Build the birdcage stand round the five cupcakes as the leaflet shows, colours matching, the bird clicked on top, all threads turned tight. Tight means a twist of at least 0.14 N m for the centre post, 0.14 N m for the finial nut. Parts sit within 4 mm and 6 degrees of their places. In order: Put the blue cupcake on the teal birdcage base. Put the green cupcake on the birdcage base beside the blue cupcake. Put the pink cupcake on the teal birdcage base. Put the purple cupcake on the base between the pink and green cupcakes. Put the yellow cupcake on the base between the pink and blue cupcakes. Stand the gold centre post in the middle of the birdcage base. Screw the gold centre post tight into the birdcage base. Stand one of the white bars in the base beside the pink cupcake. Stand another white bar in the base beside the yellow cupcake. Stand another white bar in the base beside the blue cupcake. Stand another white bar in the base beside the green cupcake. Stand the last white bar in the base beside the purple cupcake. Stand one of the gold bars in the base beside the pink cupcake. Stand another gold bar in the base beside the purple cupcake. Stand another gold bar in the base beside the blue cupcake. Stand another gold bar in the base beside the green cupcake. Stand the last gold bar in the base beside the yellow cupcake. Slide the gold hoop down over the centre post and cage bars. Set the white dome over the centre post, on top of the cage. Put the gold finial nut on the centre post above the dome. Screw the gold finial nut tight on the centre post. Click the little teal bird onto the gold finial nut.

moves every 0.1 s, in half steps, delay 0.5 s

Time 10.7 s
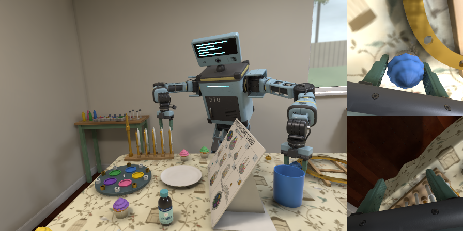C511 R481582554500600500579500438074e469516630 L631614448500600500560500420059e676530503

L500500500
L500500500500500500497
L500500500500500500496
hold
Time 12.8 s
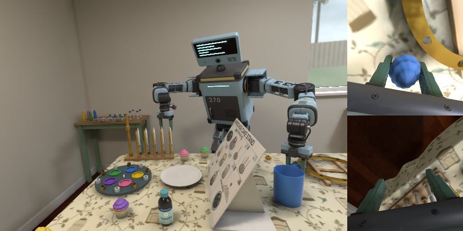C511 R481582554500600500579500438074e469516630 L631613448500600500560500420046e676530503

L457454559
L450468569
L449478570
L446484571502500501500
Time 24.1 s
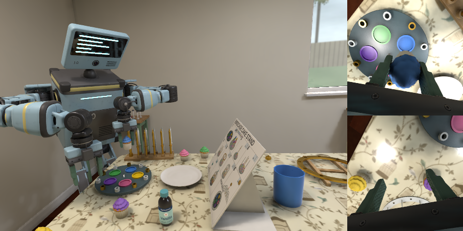C511 R419582403500600500574500568074e340516405 L434578477499600500589500546046e492520528

B503497507
hold
hold
L495522502
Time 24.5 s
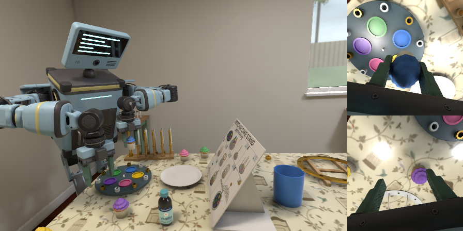C511 R430582401500600500568500573074e352516396 L439578477499600500585500553046e492520532

L487546503
L480566503
L479572503
L482574504
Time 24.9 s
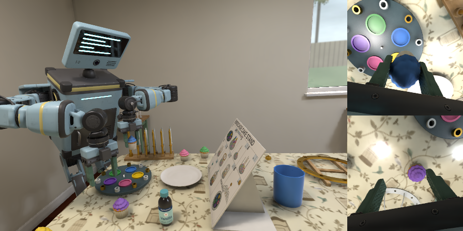C511 R432582401500600500567500575074e355516394 L440578477499600500584500554046e492520533

L485570504501500498500e488536489
L490554502e491524491
L496534500
L499516502
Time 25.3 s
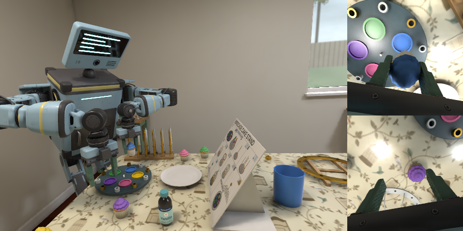C511 R432582401500600500567500575074e355516394 L436591477499600500584500554046e491528531

hold
L500500500
hold
hold
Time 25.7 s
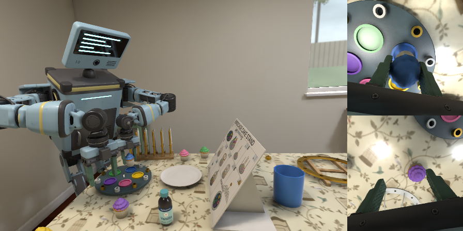C511 R432582401500600500567500575074e355516394 L434602477500600501584499555046e489533530

L501500498
L500502496
L499504497
L500506500
L500510500
L500514500
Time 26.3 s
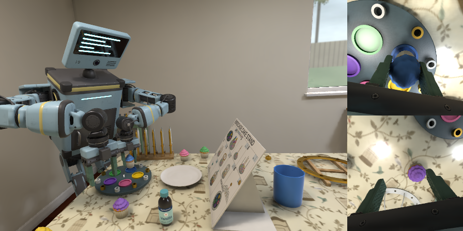C511 R432582401500600500567500575074e355516394 L434604477500600501584500555046e489535530

L500518500
L502520501
L500512500
L500504500
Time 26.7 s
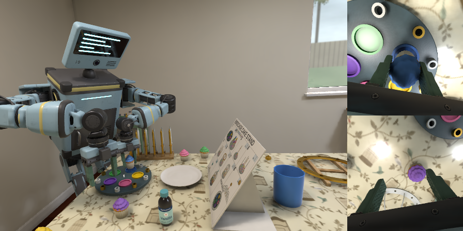C511 R432582401500600500567500575074e355516394 L434604477500600501584500555046e488535529

hold
hold
L500500500500500500520
hold
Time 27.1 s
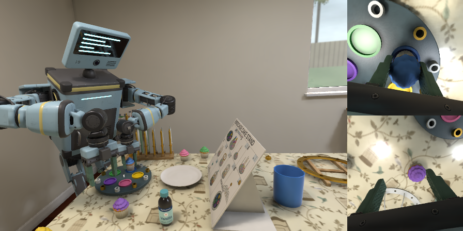C511 R432582401500600500567500575074e355516394 L434608477500600501584500555046e488537529

hold
hold
hold
hold
R512516499 L500476500
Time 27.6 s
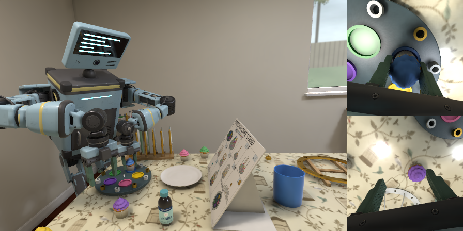C511 R432582401500600500567500575074e355516394 L434609477500600501584500555047e488538529

R526534497 L500450500
R538548497 L503426499
R542554497 L508414502499500502508e513446505
R539550498 L529414510
R530538499 L555424519
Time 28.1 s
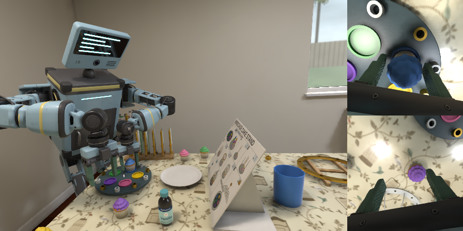C511 R432582401500600500567500575074e355516394 L434609477500600501584500555066e488538529

R518518500 L579450526
R504506500 L594476532
L601496535
L601504535
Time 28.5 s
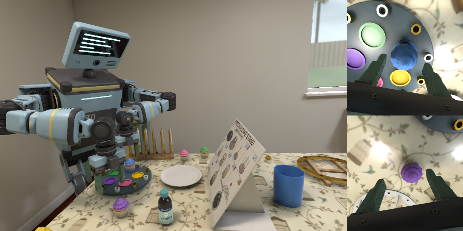C511 R439592400500600500567500575074e363522397 L435594477500600500584500554069e490530530

L601508535e513492576
L602508534
L602508534
R500502500 L601510535
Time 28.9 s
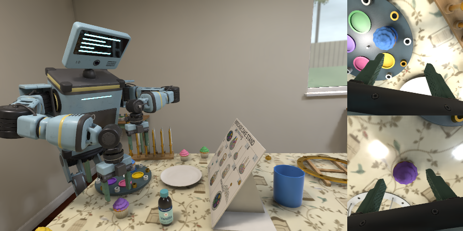C511 R443597400500600500567500575074e368525399 L450583482499600500584501554074e496522544

L601508535
L601508535
L601508535e498494539
L601508535
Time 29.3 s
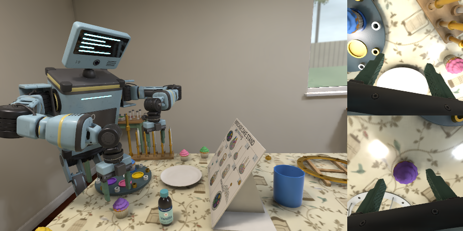C511 R443596400500600500567500575074e367524399 L472584490499600500584501554074e500521561

L599508534
L599508534501500498500
L601508535
L599510534
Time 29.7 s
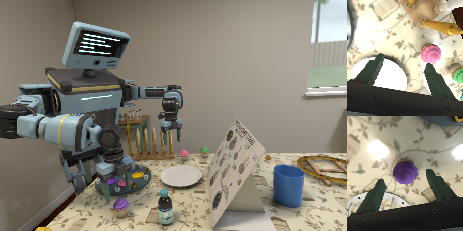C511 R443597400500600500567500575074e367525399 L494586497499600500584501554074e500522573

L594516532e501502494
L580526527e502504487
L554536518
L527540509
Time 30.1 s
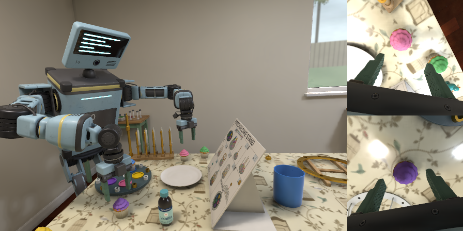C511 R443597400500600500567500575074e367525399 L515588504499600500584501554074e499522579

L510526503
hold
L500500500
L500500500
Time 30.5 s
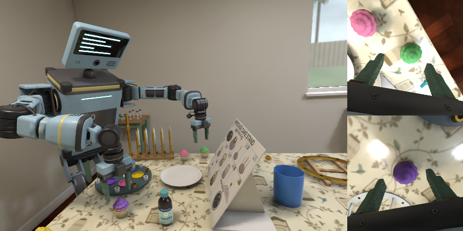C511 R443597400500600500567500575074e367525399 L537593512499600500584501554074e500524577

L500504500500500500497
L497520496500500500496
L494540495
L493558496501500498497
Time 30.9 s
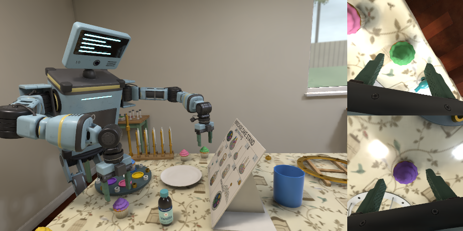C511 R443597400500600500567500575074e367525399 L539597512500600500584501554074e499525576

L495564497
L496556498500500500497
L498542499
L500522500500500500497
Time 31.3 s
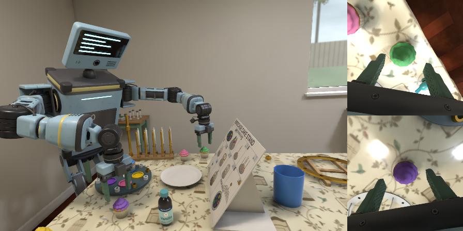C511 R443597400500600500567500575074e367525399 L538600512500600500584501554070e499526576

hold
L500500500500500500497
hold
L500500500500500500497
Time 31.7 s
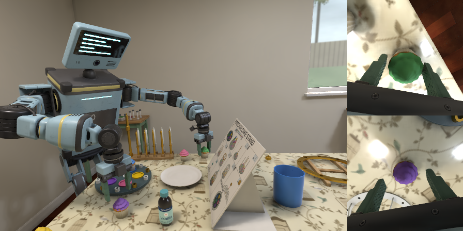C511 R443597400500600500567500575074e367525399 L537612511500600500584500555064e499532573

hold
L500500500500500500497
hold
hold
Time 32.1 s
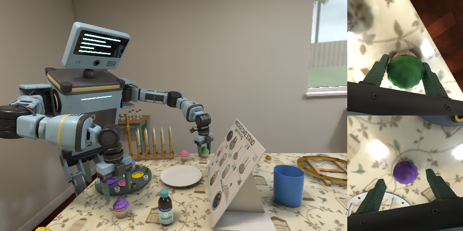C511 R443597400500600500567500575074e367525399 L537614511500600500584500555058e499533573

hold
L500500500500500500497
L500500500500500500496
hold
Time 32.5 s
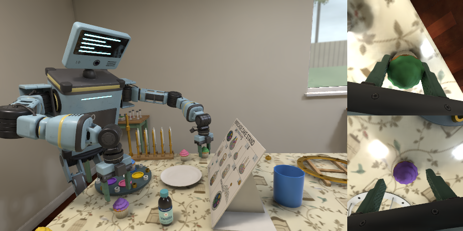C511 R443597400500600500567500575074e367525399 L537614511500600500584500555053e499533573

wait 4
L500500500500502500497
L500500500500502500496
L500500500500500500509
L500502500500500500497
hold
hold
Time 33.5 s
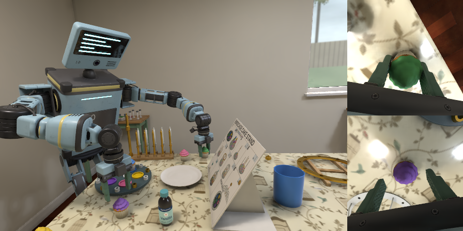C511 R443597400500600500567500575074e367525399 L537614511500600500584500555049e499533573

hold
hold
L500478500500498500500e503482504
L496452498
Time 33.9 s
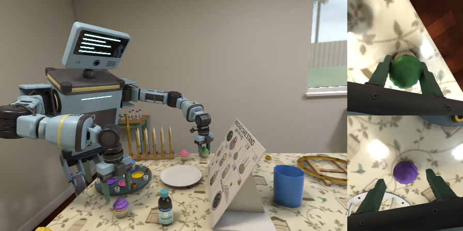C511 R443597400500600500567500575074e367525399 L537614511500600500584500554046e499533573

L489428495
L475424492
L461426485500498500500
L447436480500496500500
L436450476500492500500
